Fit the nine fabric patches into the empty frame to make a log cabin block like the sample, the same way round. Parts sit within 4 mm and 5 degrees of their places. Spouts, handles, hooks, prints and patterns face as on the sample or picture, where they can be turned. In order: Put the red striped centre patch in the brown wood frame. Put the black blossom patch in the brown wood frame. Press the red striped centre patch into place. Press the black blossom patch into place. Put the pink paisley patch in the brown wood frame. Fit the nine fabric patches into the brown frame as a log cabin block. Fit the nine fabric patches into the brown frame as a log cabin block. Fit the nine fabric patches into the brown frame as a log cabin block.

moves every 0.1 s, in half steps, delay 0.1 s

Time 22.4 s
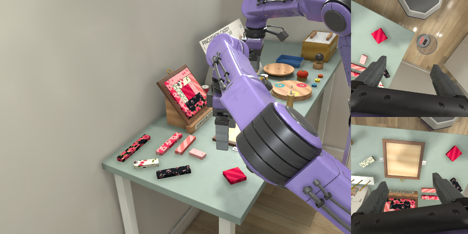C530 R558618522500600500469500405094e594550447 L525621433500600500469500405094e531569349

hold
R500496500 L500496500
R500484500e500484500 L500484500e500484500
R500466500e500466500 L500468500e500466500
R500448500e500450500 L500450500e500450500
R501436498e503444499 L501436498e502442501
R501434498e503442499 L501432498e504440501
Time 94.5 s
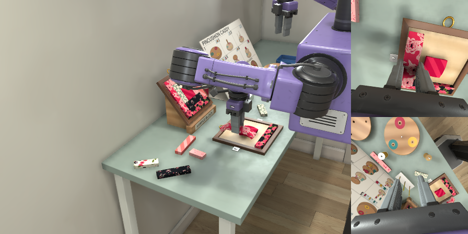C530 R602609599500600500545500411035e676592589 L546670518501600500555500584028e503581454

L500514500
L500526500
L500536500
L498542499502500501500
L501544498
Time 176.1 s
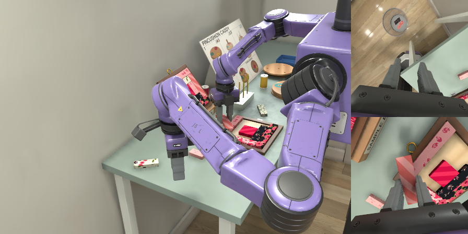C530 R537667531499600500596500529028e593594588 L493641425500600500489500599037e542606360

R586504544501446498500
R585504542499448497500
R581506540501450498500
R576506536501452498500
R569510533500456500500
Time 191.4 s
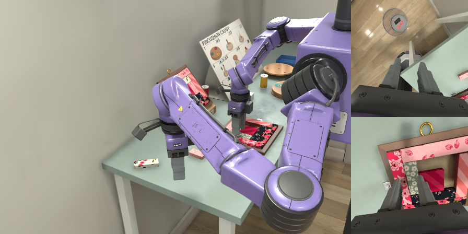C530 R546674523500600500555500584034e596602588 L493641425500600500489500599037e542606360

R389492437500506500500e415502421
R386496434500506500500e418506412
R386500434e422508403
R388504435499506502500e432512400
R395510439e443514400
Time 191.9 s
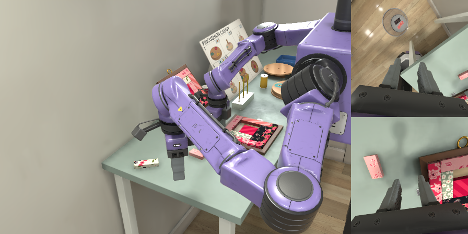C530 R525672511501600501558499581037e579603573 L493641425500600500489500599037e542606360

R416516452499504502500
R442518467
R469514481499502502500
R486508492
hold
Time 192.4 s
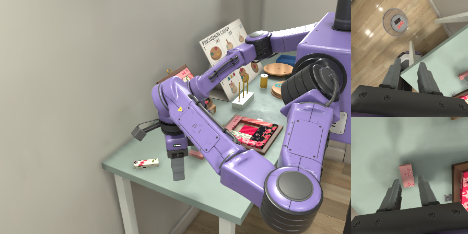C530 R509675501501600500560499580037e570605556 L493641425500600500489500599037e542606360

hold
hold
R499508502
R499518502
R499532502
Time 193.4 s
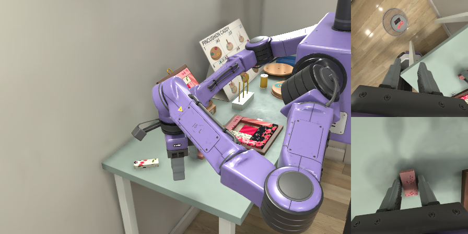C530 R508683501500600500560500580037e570609554 L493641425500600500489500599037e542606360

hold
hold
hold
R499498502500500500491
hold
hold
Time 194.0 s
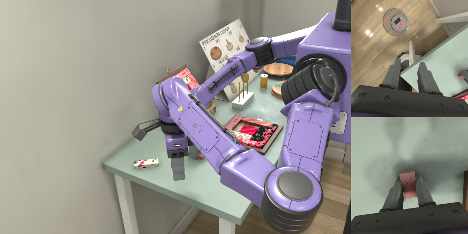C530 R508684501500600500560500580028e570610554 L493641425500600500489500599037e542606360

R500500500
R500498500
R502494501
R502486501
R502482501
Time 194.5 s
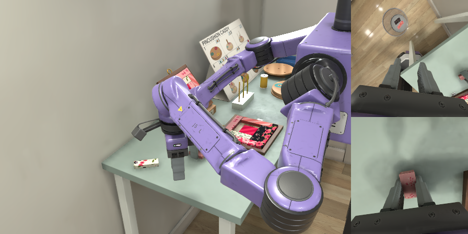C530 R508683501500600500560500580028e570610554 L493641425500600500489500599037e542606360

R500478500
R500476500
R500480500
hold
hold
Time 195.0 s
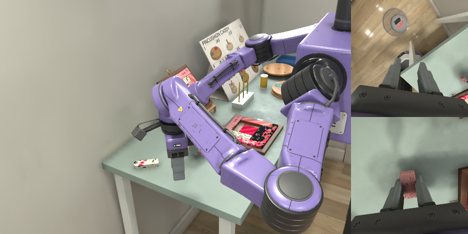C530 R508679501500600500560500580028e570607555 L493641425500600500489500599037e542606360

hold
R500498500
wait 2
R502498501499502502500
R506496502499506502500
R509494506500512500500
R512490507500518500500e505496515
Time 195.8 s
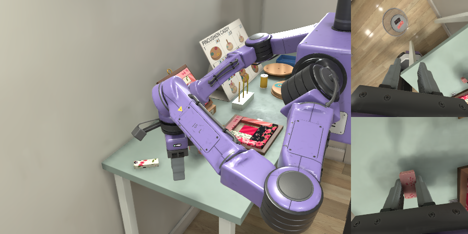C530 R508678501500600500561500579028e570607556 L493641425500600500489500599037e542606360

R517484511500528500500e508492523
R522480515500536500500e510488530
R526480521500542500500e512482535
R530482522500548500500e515480538
R532486521500550500500
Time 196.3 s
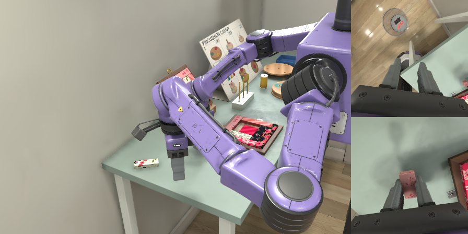C530 R512675504499600500576501566028e572604561 L493641425500600500489500599037e542606360

R534488522500552500500
R534492524501552498500
R534496524499552497500e517486533
R534496524498552499500e519488533
R534498524500552500500e518486531
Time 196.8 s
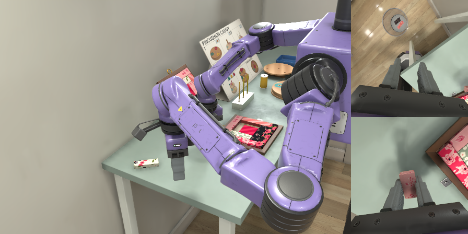C530 R518673508499600500594501534028e575600568 L493641425500600500489500599037e542606360

R534498524500550500500e520486531
R534500524501550498500e519484529
R534500522501552498500e521484530
R534500522501552498500e519484527
R534500524500552500500e521486528
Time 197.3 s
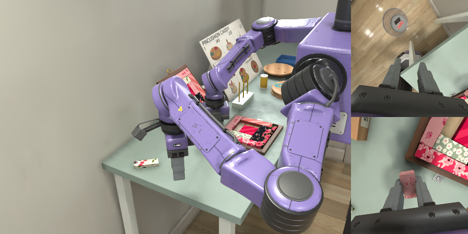C530 R525673513499600500600501498028e579597574 L493641425500600500489500599037e542606360

R534500524498552499500e523486528
R534502524498552499500e522486526
R534500524500552500500e524486527
R532500521500552500500
R534500522500550500500
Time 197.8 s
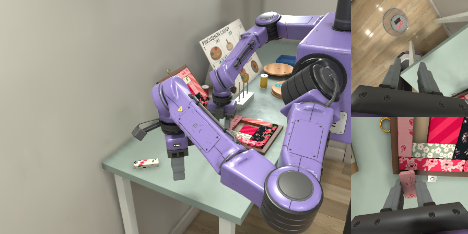C530 R532673518499600500592501462028e584594580 L493641425500600500489500599037e542606360

R534502524501550498500
R534500524500550500500e524486522
R534502524500552500500e525488523
R534502524498552499500e529492524
R532500523498552499500e526488521
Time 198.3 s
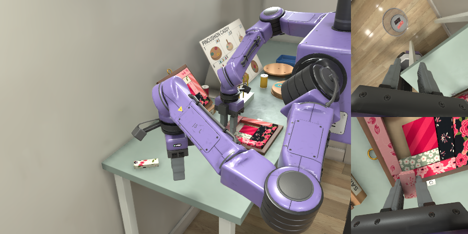C530 R539673523499600500573501432028e589591585 L493641425500600500489500599037e542606360

R534500524501552498500e526488521
R534500522501552498500e525488518
R534502522500552500500e529492520
R534502524500552500500e529490520
R534502524500552500500e531490521
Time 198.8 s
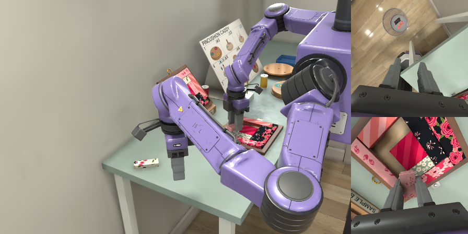C530 R546673527499600500543500410028e594589589 L493641425500600500489500599037e542606360

R534500524500552500500e531490519
R534502522500550500500e531492519
R532502521498550499500e532494517
R532502523498552499500e534492518
R534502524500552500500e536492518
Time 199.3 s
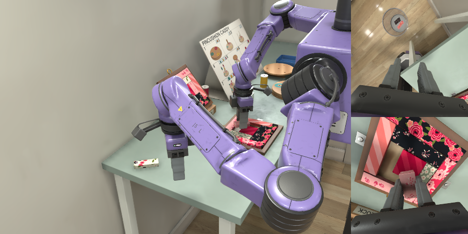C530 R552674532499600500508500400028e601587593 L493641425500600500489500599037e542606360

R534502524500552500500e535494516
R534502522501552498500e533492515
R532504521501550498500e535498516
R531504521500548500500e534498513
R529506520500544500500
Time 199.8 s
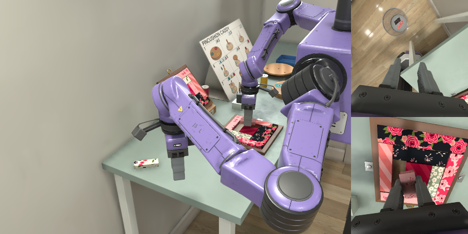C530 R559674537499600500471500404028e608586596 L493641425500600500489500599037e542606360

R525506518500538500500
R520506514500530500500
R513504510500522500500
R509502506
R503500503500506500500
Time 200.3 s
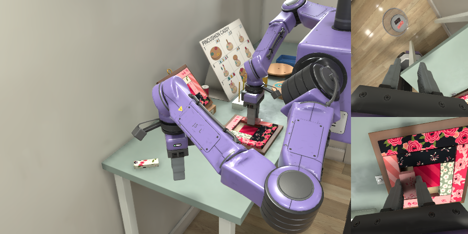C530 R564675540499600500447500415028e613586598 L493641425500600500489500599037e542606360

hold
hold
R500504500
R500506500
R502512501501500498500
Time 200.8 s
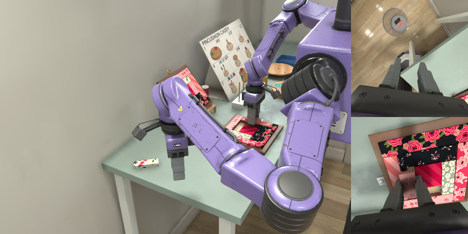C530 R565676540499600500445500416028e614585599 L493641425500600500489500599037e542606360

R502514501
R502516501
R500514500
R500508500498502499500
R500504500498502499506
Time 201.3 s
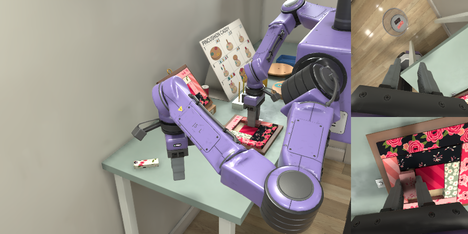C530 R565679540500600500445500416028e613587598 L493641425500600500489500599037e542606360

hold
R500500500500500500500
hold
hold
R500496500
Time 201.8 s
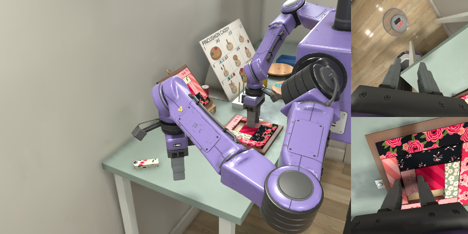C530 R565679540500600500444500417034e613587598 L493641425500600500489500599037e542606360

R500492500
R500486500
R500482500e509496504
R500484500
hold
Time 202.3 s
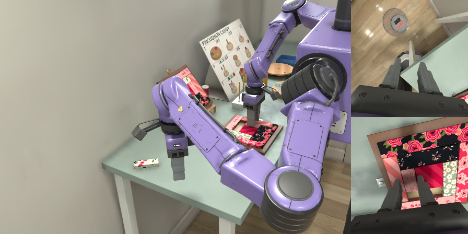C530 R565677540500600500445500417034e613586598 L493641425500600500489500599037e542606360

hold
hold
hold
R508490512 L492506514
R518480526 L485516533
R533464552 L473530564
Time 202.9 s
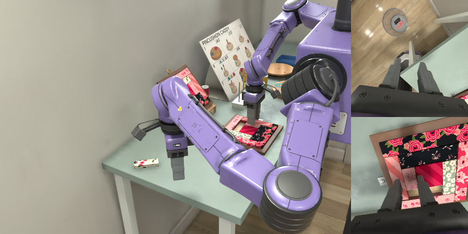C530 R565675541500600500444500417034e614586599 L492642426500600500489500599037e541606360

R548450575 L462542591
R560442594e652490512 L451552608
R567438604e672502501 L447558614501500503497
R570440607e674518484 L443560617
R572440608 L442560621
